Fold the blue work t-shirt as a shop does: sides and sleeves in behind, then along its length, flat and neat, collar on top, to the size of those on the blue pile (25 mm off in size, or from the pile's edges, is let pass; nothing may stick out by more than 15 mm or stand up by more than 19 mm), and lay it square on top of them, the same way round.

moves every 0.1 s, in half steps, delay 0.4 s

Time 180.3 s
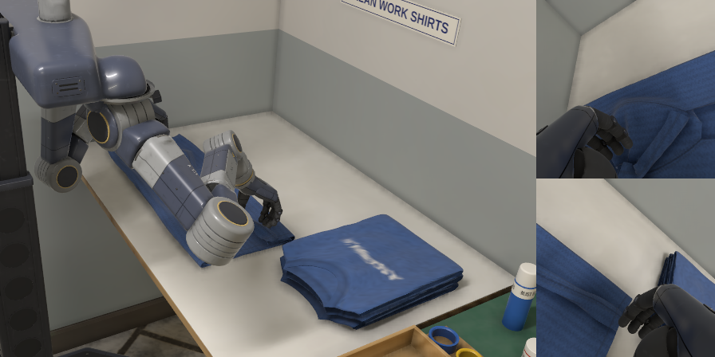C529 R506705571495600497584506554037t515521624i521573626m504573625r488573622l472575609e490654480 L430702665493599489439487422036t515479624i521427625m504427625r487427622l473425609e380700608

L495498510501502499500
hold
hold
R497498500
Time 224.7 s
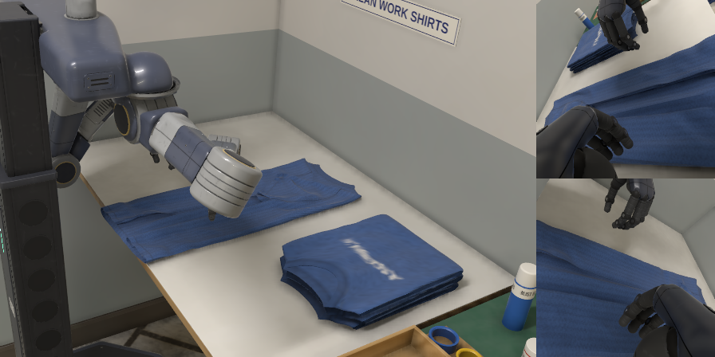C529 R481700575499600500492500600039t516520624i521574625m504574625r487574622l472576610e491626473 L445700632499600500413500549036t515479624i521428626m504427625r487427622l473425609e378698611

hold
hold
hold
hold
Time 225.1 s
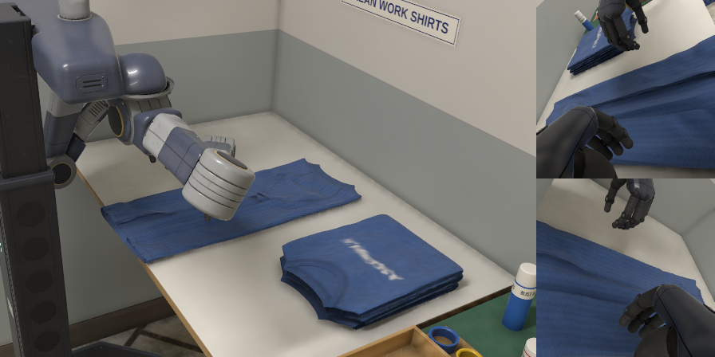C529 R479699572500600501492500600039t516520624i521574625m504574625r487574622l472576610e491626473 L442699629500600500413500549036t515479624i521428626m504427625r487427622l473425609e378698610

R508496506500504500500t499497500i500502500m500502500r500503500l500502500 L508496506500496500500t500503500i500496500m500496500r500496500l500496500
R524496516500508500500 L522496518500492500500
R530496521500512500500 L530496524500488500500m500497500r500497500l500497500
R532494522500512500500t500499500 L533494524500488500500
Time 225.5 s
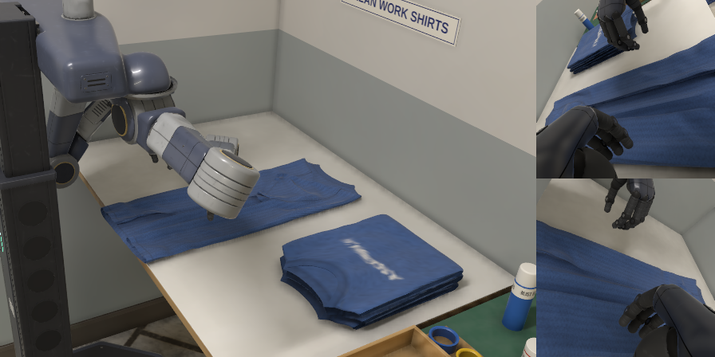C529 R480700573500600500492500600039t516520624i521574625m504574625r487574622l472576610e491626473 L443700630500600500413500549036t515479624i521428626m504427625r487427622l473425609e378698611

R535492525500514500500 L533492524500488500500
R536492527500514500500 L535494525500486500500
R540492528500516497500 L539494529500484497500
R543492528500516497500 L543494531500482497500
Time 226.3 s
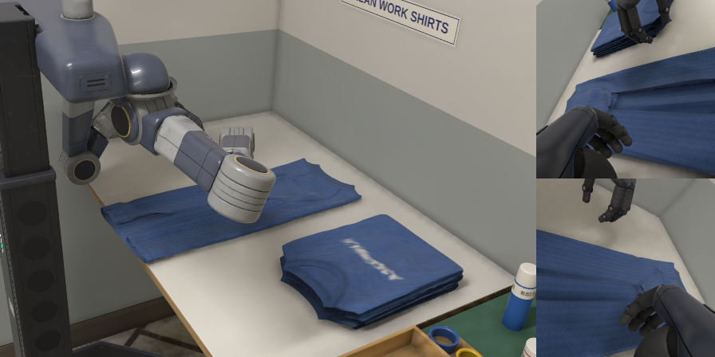C529 R494697583500600500509500600043t515518624i521576625m504576625r487577622l472578610e499632479 L457697640500600500406500533043t515482624i521424626m504424625r487423622l473421609e389701622

R551496534500520497500e529508536 L551494534500480500500
R551496537500520500500 L553496536500480500500
R553496538500518500500 L556498536500480497500
R555498538501518499500 L556498536500482497500
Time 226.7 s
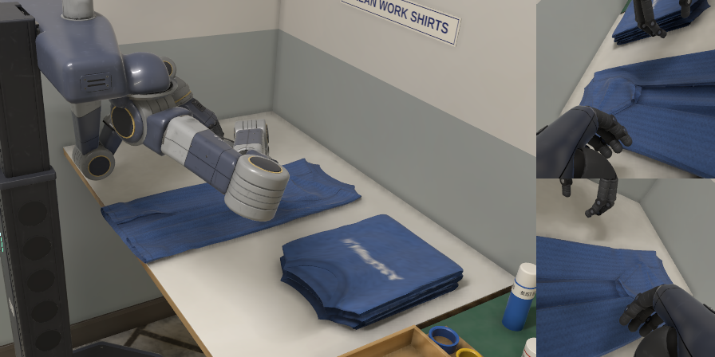C529 R505696590500600500523500597043t515518624i521576625m504576625r487577622l472578610e505635486 L468696647500600500402500520043t515482624i521424626m504424625r487423622l473421609e397701629

R557498540501518499500 L556498536501484499500
R555500538499516499500e526504545 L557500537501484499500
R557500540500514497500e524500546 L558500539501484499500
R557500540501514499500e521500546 L558500539501484499500
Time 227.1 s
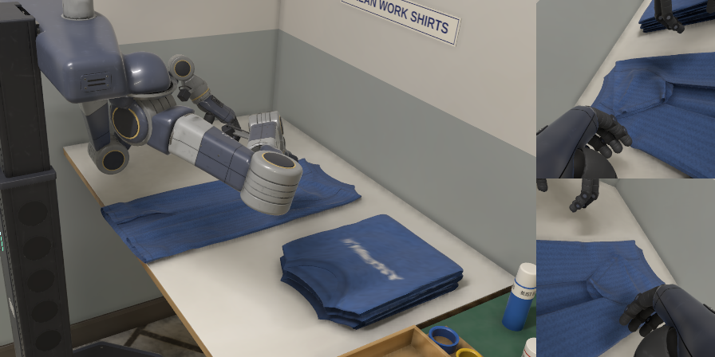C529 R517696598500600500537500593043t515518624i521576625m504576625r487577622l472578610e511636495 L480696655500600500400500505043t515482624i521424626m504424625r487423622l473421609e405699635

R555500541501514499500e520502547 L557502537501486499500
R554502540500514500500e518502549 L557502537500486497500
R554502540500514500500e517502550 L558502536499486499500
R553502538500516497500e514504550 L556502533500486500500
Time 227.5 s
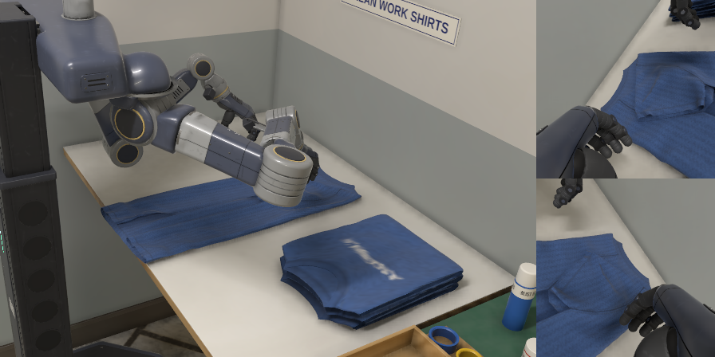C529 R530696607500600500548500588043t515518624i521576625m504576625r487577622l472578610e516638504 L494696664500600500400500493043t515482624i521424626m504424625r487423622l473421609e414696641

R551502537500514497500e513502551 L554504531501486499500
R548504537501514499500e511500553 L553504530501486499500
R546502537501514499500 L550504527501486499500
R541504535501512499500 L546504525501488499500
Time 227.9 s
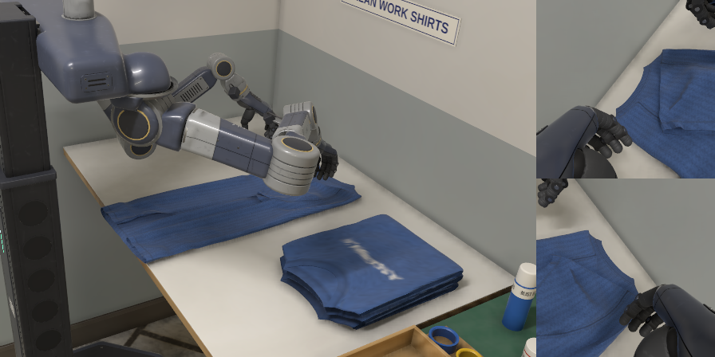C529 R542697616499600500557501582043t515518624i521576625m504576625r487577622l472578610e520638515 L507697672499600499402499482043t515482624i521424626m504424625r487423622l473421609e422691645

R537508534500510500500 L543506523500490497500
R536510532499506499500 L543510520500492497500
R532514531500504497500 L542516515
R530520529501504499500 L538520514501496499500
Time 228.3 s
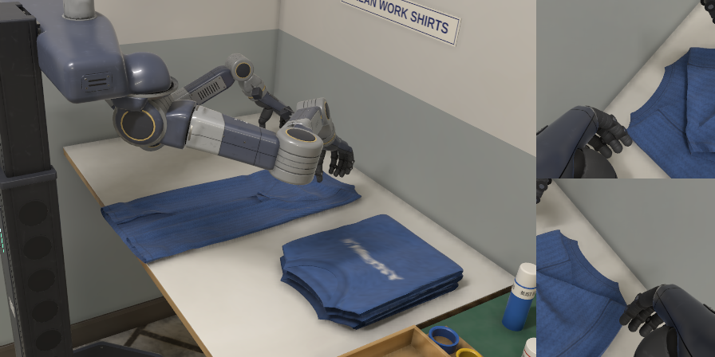C529 R553698625500600500565500576043t515518624i521576625m504576625r487577622l472578610e522638526 L519698678499600500404499472043t515482624i521424626m504424625r487423622l473421609e430686648

R527522526501504499500 L535522511
R523522525501504499500 L534522510500496500500
R519520523e496508542 L529520508
R515518519500502500500e495502535 L522516506501498499500
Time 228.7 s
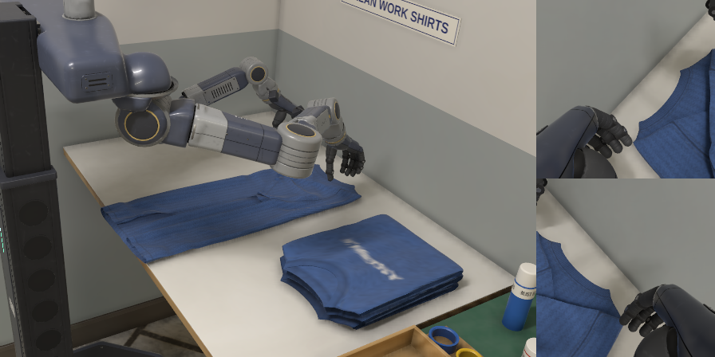C529 R561701632500600499569500573043t515518624i521576625m504576625r487577622l472578610e522640536 L528701683500600500405500468043t515482624i521424626m504424625r487423622l473421609e436681650

R510508510 L511510503
hold
hold
hold
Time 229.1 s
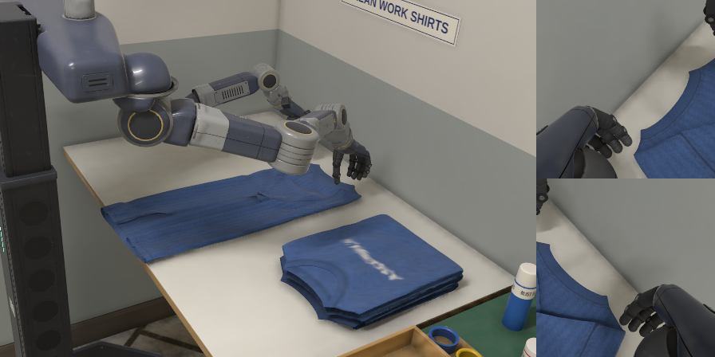C529 R566706637500600500570500571043t515518624i521576625m504576625r487577622l472578610e521642544 L536706685499600500406499465043t515482624i521424626m504424625r487423622l473421609e440677651

hold
hold
R500504503 L501502499
R503508506 L504506496
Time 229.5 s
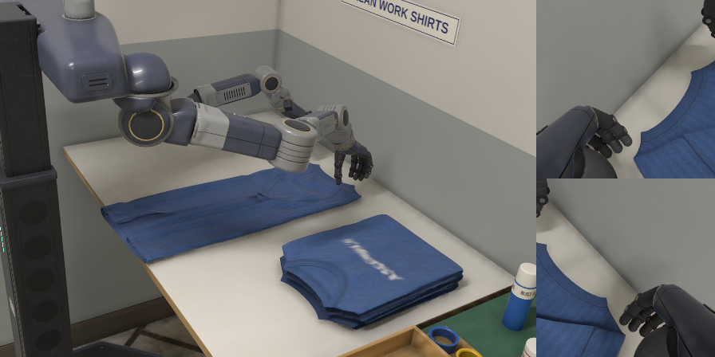C529 R567707638500600500571500571043t515518624i521576625m504576625r487577622l472578610e521642547 L537707685500600500406500465043t515482624i521424626m504424625r487423622l473421609e441676651

R504510507 L506510495499500501500
R505512506499500501500 L509512495
R504514507 L509514495
R504514507 L507516493500500503500
R504516507497500500500 L506518495
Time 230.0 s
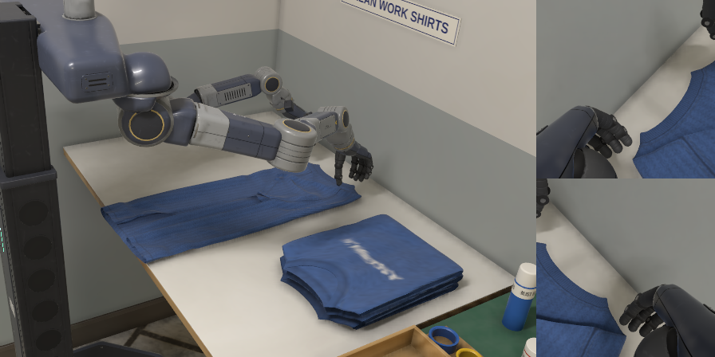C529 R568708639500600500571500571043t515518624i521576625m504576625r487577622l472578610e521643548 L538708685500600500406500465043t515482624i521424626m504424625r487423622l473421609e442676651

R504518504 L504516496
R501518504499500501500 L503518497500500500500
R499518501 L500518497499500501500
R497518500 L499518499
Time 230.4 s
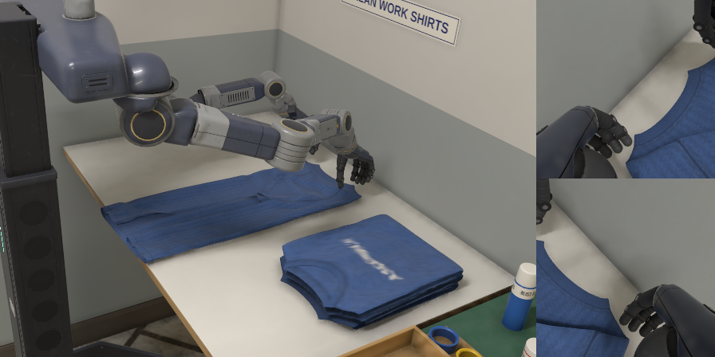C529 R569711641499600499571502571043t515518624i521576625m504576625r487577622l472578610e519645552 L540712684498600499406498465043t515482624i521424626m504424625r487423622l473421609e443674651

R499518499 L497518500
R499516499 L497518500
R497514500 L497516500
R497512500 L497514497
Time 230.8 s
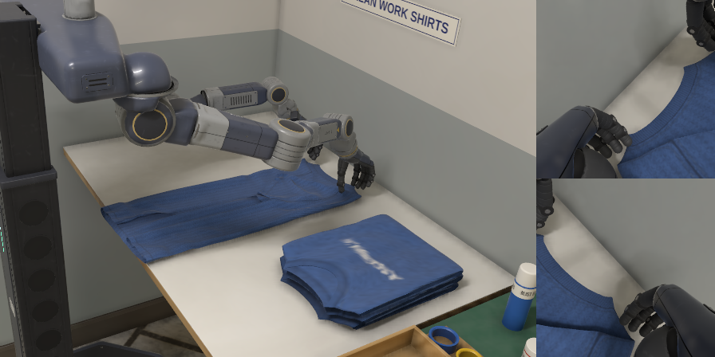C529 R570716642498600497571503571043t515518624i521576625m504576625r487577622l472578610e518647556 L541716684497600499406497465043t515482624i521424626m504424625r487423622l473421609e444673650

R496512498 L497510497
L497504500
Rm500501500
L497504500
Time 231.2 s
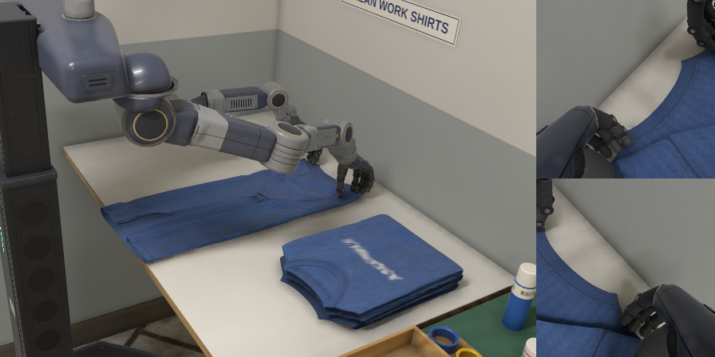C529 R571720642498600497571503571043t515518624i521576625m504576625r487577622l472578610e517649557 L541720684497600499406497465043t515482624i521424626m504424625r487423622l473421609e444673650

Lt500501501
Rt500504500i500496500m500496500r500496500l501497500 Lt500496501i500504500m500504500r500505500l500503500
R496502496t500505500m500495500r500495500l501496500 L494504497t500495500i500505500m500505500l500504500
R495502494i500496500r500495500 L492504497t500494500i500505500m500505500r500505500l500504500
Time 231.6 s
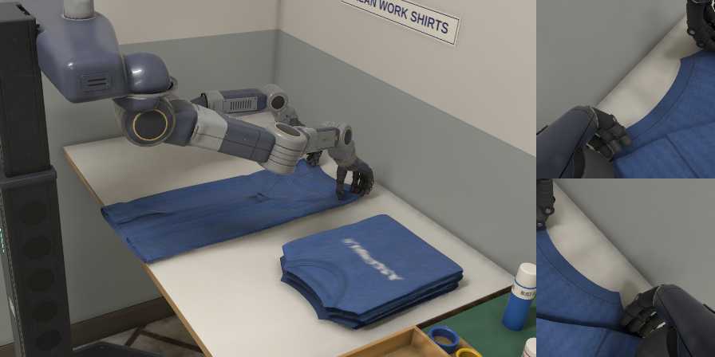C529 R570721642498600498571503571043t515518624i521576625m504576625r487577622l472578610e516650557 L541721684497600499406497465043t515482624i521424625m504424625r487423622l473421609e444673650

R493504493t501505500i500496500m500495500r500495500l500496500 L489504497t500494500i500505500m500505500r500506500l500504500
R492504494i500496500m500495500r500495500l500496500 L489504497i500505500m500505500l500504500
R492502494t500504500i500496500m500495500r500495500 L492504497501500499500t500495500i500505500m500505500r500506500l500505500
R493504493t500504500i500496500m500495500r500495500l500496500 L492504497t500494500i500506500m500505500r500506500l500505500
R493504493501502499500t501504500i500496500m500495500r500495500l500495500 L490504498t501494500i500506500m500505500r500506500l500505500
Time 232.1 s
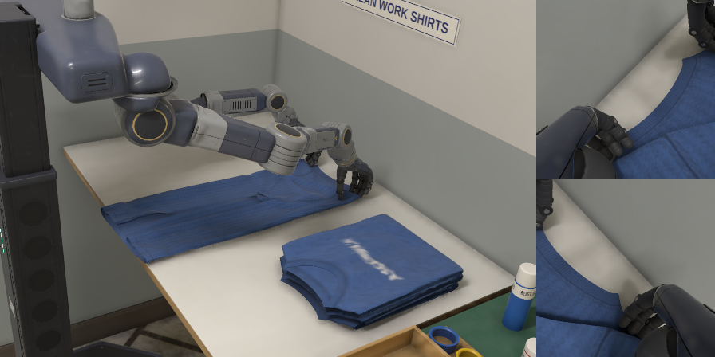C529 R570721642498600498571503571036t515521624i521572625m504572625r487572622l473575610e517650557 L541721683497600499406497465036t515479625i521428625m504428625r487428622l473425609e444674650

R493502493t501504500i500496500m500495500r500495500l500495500 L490504498t501494500i500506500m500505500r500506500l500505500
R492504494t500504500i500495500m500495500r500494500l500495500 L490504498t501494500i500506500m500506500r500506500l500505500
R492504494t500504500i500495500m500495500r500494500l500494500 L490506498t500494500i500506500m500506500r500506500l500505500
R493504493t501504500i500495500m500495500r500494500l500494500 L490506498t500493499i500507499m500506499r500506500l500505500
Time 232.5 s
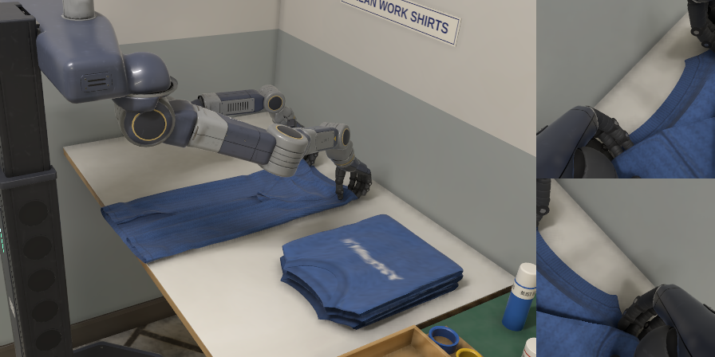C529 R569721641498600498571503571027t514525624i521568625m504566625r487566622l473571610e517650555 L539721683498600499406498465025t514474625i521433626m504434625r487435622l473430609e442676649

R493504493500500500500t501504500i500495500m500494499r500494500l500494500 L490506498t500492499i500507499m500507499r500506500l500505500
Rt501504500i500495500m500494499r500494500l500494500 Lt500492499i500507499m500507499r500506499l500506500
Ri500495500m500494499r500494499l500494500 Lm500507499r500506499l500506500
R497504497500500500500t501504501i500494500m500494500r500493499l500494500 L494506500500500500500t500499499i499506499m501507499r500506500l500506500
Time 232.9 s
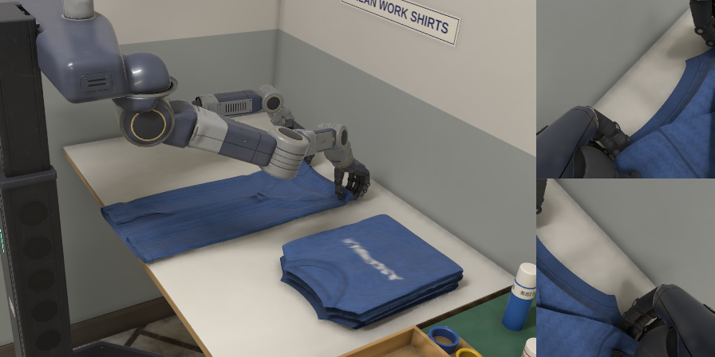C529 R568721640499600498571502570017t514530624i521563625m504561626r487560622l472564610e518650553 L538721682498600500406498465014t515469625i521440626m504439626r487442622l472436609e441677649

Rt501505500i500494499m500494499r501493499l500494500 Li499507499m501508499r500504500l500506500
Rt501501500i500493499m500493499l500494499 Lm501502499l500506500
Ri500493499m500492499 Li500507498
Ri500493499 Lt502481494i499509496m500506496
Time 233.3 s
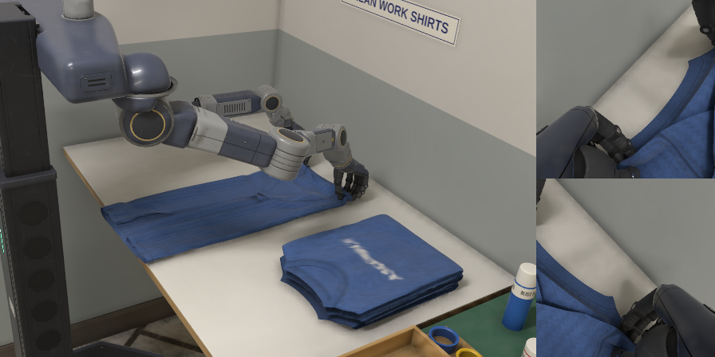C529 R567721639499600499571502570010t514533624i521558626m504557626r487554622l472556610e518650552 L537721682498600500406498465005t515465625i522445626m503444627r487449622l472443609e440678649

Rt500505499i500495499m500497499 Lt503468487i498515493m500511495
Rt502521494i499491496m500494496 Lt505458479i498521489m501514493
Rt504535486i498484492m501490494r500499500
Rt506544478i498479489m501487492
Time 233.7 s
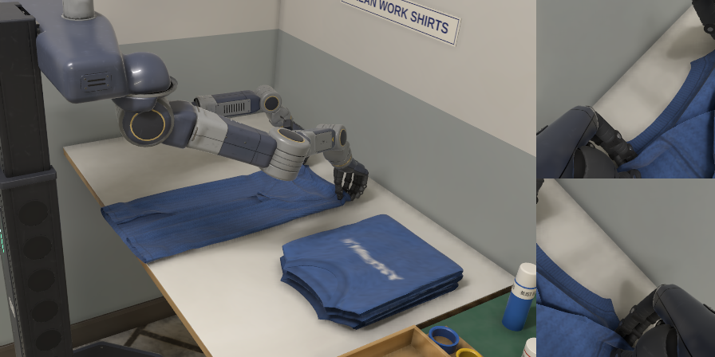C529 R567721639499600499571502571007t515531625i521553626m504552627r488548622l472549609e518650552 L537721682499600500406499465005t515468625i521449626m504446626r487453622l472450610e440678649

Ri497480489
Rm500487493
Ri497478489
hold
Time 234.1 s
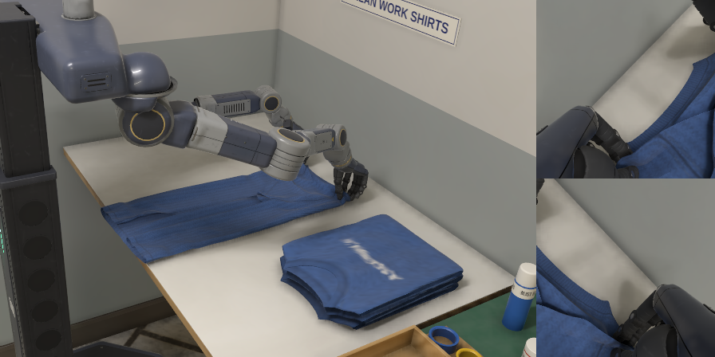C529 R567721639499600499571502571001t515533625i521549625m504550626r488548622l472549609e518650552 L537721682499600500406499465000t515463624i519448626m506448626r487453622l472451609e440678649

hold
hold
Rt505540479
hold
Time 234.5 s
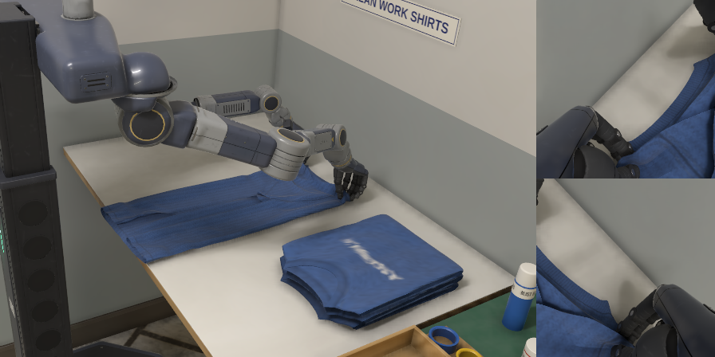C529 R567721639499600499571502570000t516536624i522551626m505551626r487548622l472549609e518650552 L537721682499600500406499465000t516463624i520448626m507448626r487453622l472451609e440678649

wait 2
R499498496e503492500 L496498498
R499490496 L496488498500500500500
R497480497501500499500 L496480498
R496472496i497476488 L496472498
R496466496 L494466497500498497500
R494464497501500499500 L493464498
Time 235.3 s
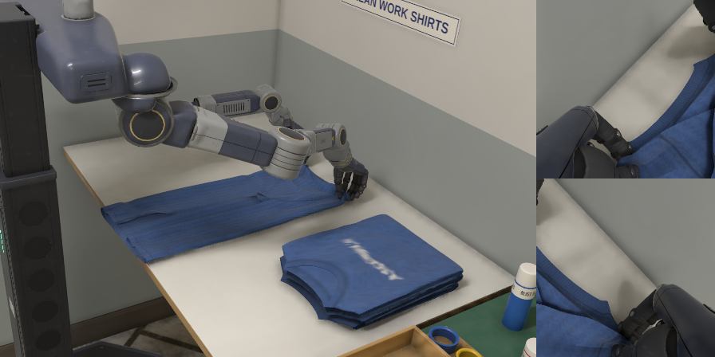C529 R567720639499600499571502570000t516536624i522551626m505551626r487548622l472549609e518649551 L537720682499600500406498465000t516462624i520448626m507448626r487453622l472451609e440678649

R493464496t505539479 L493466498501500499500
R493464496502500496500 L494466497503500497500
R493466496502500496500 L493466496502500496500
R489468494503500497500e506484489 L489468494502500496500
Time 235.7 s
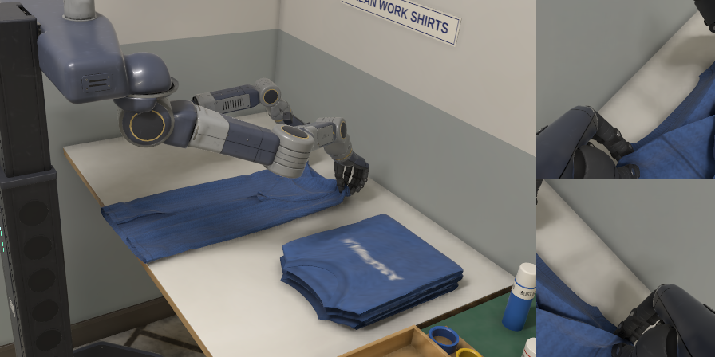C529 R567714639500600500571501571000t515537624i521552626m505551627r488547622l472549609e520647549 L537714682500600500407500464000t516462624i520448626m507448626r487453622l472451609e440679649

R489468494503500497500e505486487 L487468495502500496500
R490472493503500497500e503490486 L489472494
R490476495e502492490 L490476495500502497500
R493480496501500499500e502492493 L493480496
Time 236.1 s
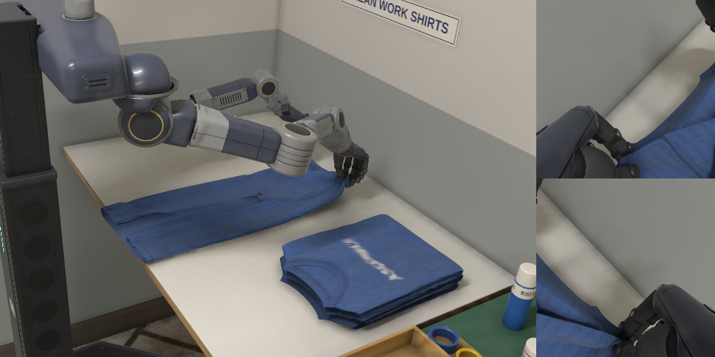C529 R566707638502600501571498570000t515537624i521552626m505551627r488547622l472549609e521644545 L536707681502600501407503464000t516462624i520448626m507448626r487453622l472451609e439679649

R494488497e501494499
L496496498
hold
hold
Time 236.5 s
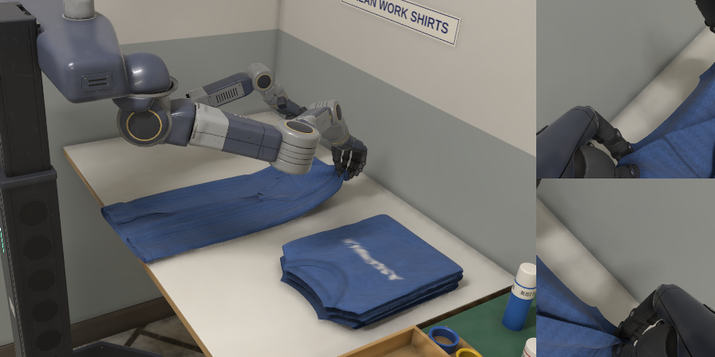C529 R564702637503600503571495570000t515537624i521552626m505551627r488547622l472549609e522641542 L534702680505600502406505465000t516462624i520448626m507448626r487453622l472451609e438680648

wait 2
R489484494503500497500 L493484496502500496500
R482470490504500496500 L486470491502500493500
R481462485506500495500 L482462490503498492500
R479458487507500493500 L481458488503500492500
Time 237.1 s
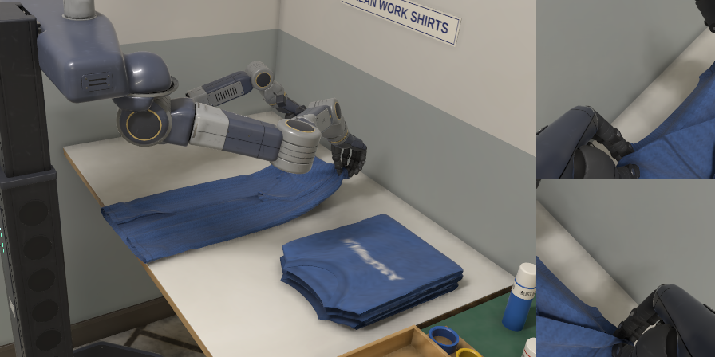C529 R564701637504600503571495570000t515537624i521552626m505551627r488547622l472549609e522640541 L534701680505600502406505465000t516462624i520448626m507448626r487453622l472451609e438680648

R479454487506500492500 L479456487503500492500
R479454487506500492500e502480476 L476454487503500492500
R476452484507500493500 L475452485505500490500
R471452481507500493500 L471452484505500490500
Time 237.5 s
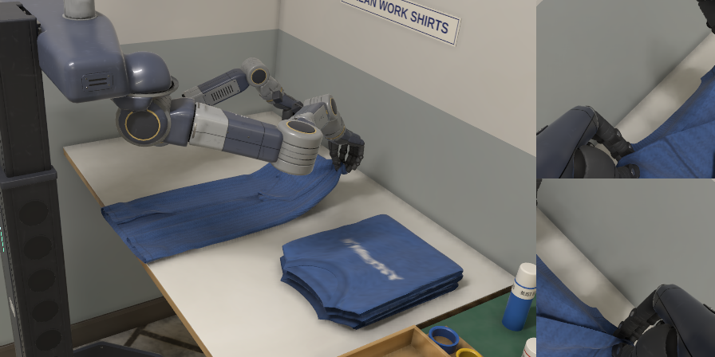C529 R562696635506600506571491570000t515537624i521552626m505551627r488547622l472549609e523639536 L532696679509600503407509464000t516462624i520448626m507448626r487453622l472451609e436682648

R468452481509500492500 L468452481503500489500
R467452479509500492500 L467452479503500489500
R465452478509500492500e495486466 L464454479505500490500
R464456476507500490500 L464454476505500490500
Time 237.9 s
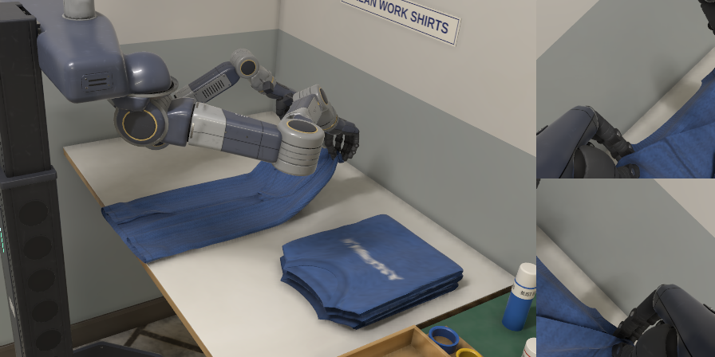C529 R557686632512599512570483569000t515538624i521552626m505551627r488547622l472549609e523635529 L527686676516599506408517465000t516462624i520448626m507448626r487453622l472451609e434684647

R463460475506500492500 L462458478503500489500
R463460475507500493500 L462460478503500489500
R461462476507498493500 L461466476505500490500
R461468476507498493500 L461468476503500492500
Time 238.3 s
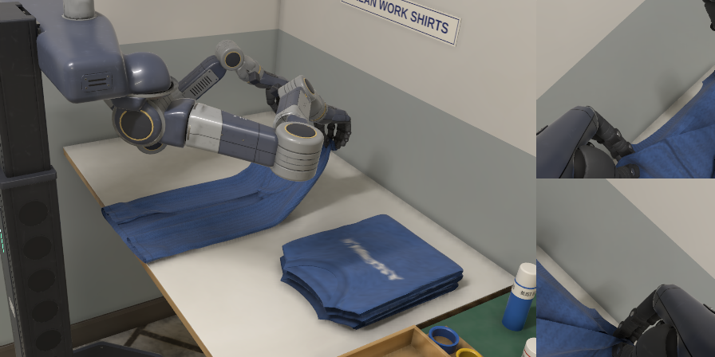C529 R551675628519596519569474568000t515538624i521552626m505551627r488547622l472549609e522633521 L521675671524597510410526466000t516462624i520448626m507448626r487453622l472451609e431687645

R464472476507500493500e491498476 L462472478503500492500
R467474479506500495500e492496480 L467474479503500492500
R468478481504500493500e493496481 L468478481502500493500
R471482484503500494500 L471482484502500493500
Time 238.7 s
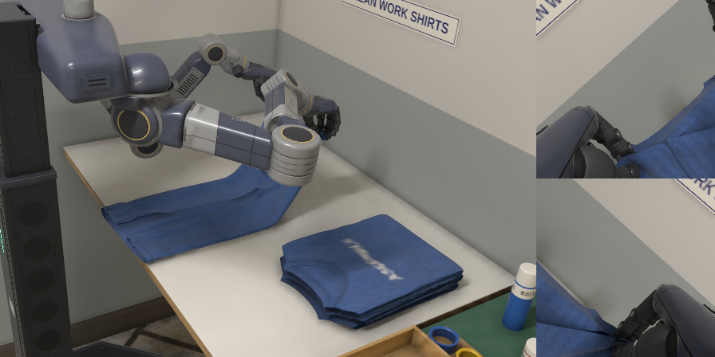C529 R543667622524594524567466566000t515538624i521552626m505551627r488547622l472549609e520632514 L513667666532594513412535467000t516462624i520448626m507448626r487453622l472451609e428689643

R482490490503500497500 L482488490
hold
hold
L499500501
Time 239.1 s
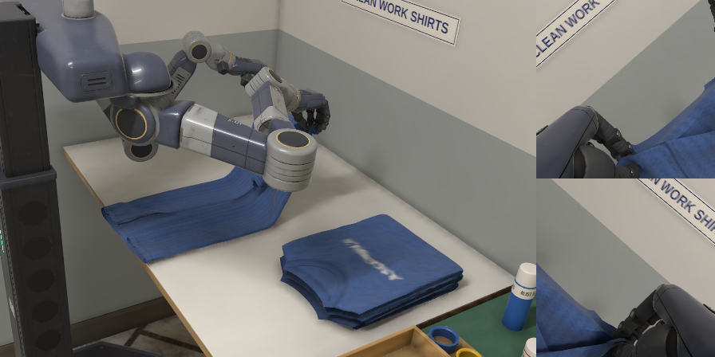C529 R536661618529591529565459564000t515538624i521553626m505551627r488547622l472549609e518632508 L506661661538591515415541467000t516462624i520448626m507448626r487453622l472451609e425691641

hold
hold
hold
hold
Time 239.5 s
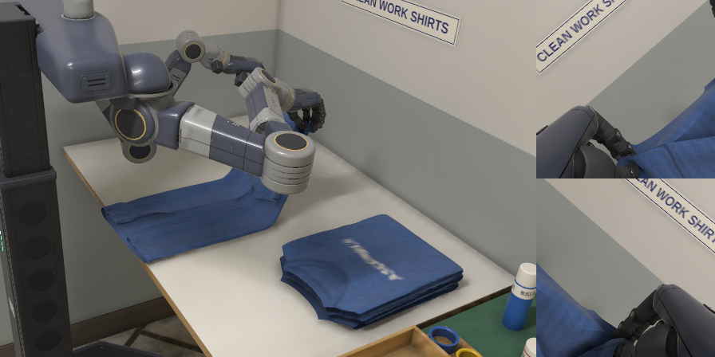C529 R535660616530591530564458564000t515538624i521553626m505551627r488547622l472549609e518632507 L505660660539591515415542468000t516462624i520448626m507448626r487453622l472451609e424692641

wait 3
B499500500
B491500500
B479500500
B466499500
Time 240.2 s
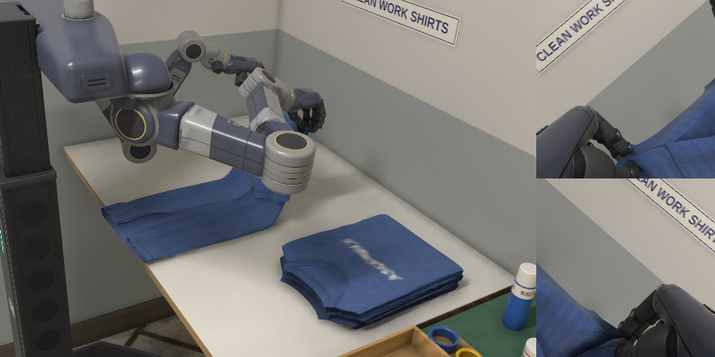C529 R535660617530591530564458564000t515538624i521553626m505551627r488547622l472549609e518632507 L505660660539591515415542468000t516462624i520448626m507448626r487453622l472451609e424692641

B454499500
B445499500
B440499500
B439498501
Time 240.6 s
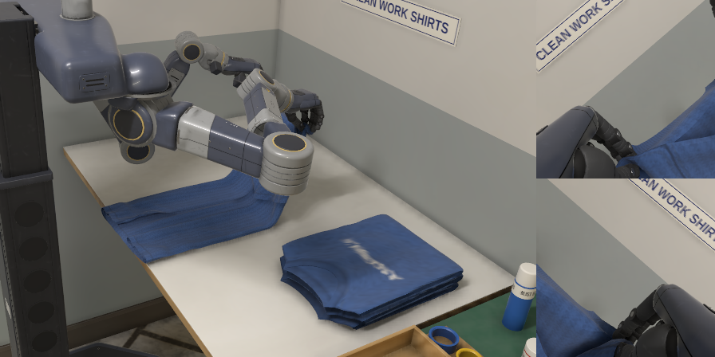C529 R532661615530591529565458564000t515538624i521553626m505551627r488547622l472549609e514632505 L502661659539591515415542467000t516462624i520448626m507448626r487453622l472451609e421692638

B439498501
B443499500
B449499500
B458499500
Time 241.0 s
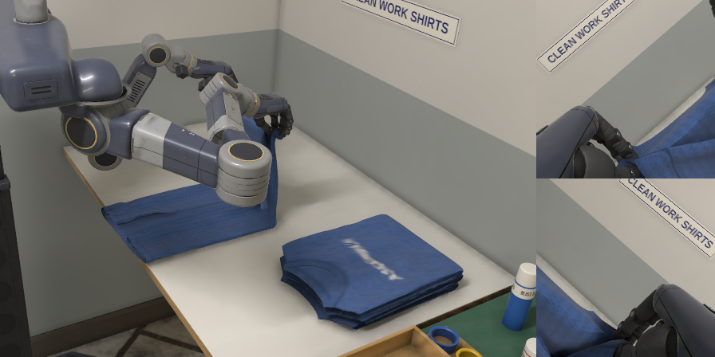C529 R512660601530590530564457564000t515538624i521553626m505551627r488547622l472549609e495632492 L482660645540591515415542468000t516462624i520448626m507448626r487453622l472451609e402692626

B469499500
B482500500
hold
hold
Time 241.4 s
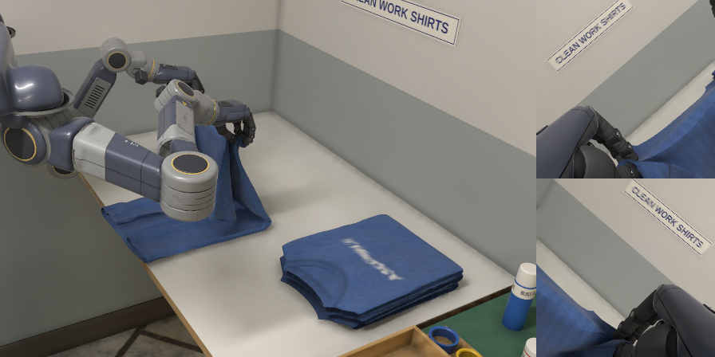C529 R491660588530590530564457564000t515538624i521553626m505551627r488547622l472549609e475632478 L461660631540591515415542468000t516462624i520448626m507448626r487453622l472451609e381692612

hold
hold
hold
hold
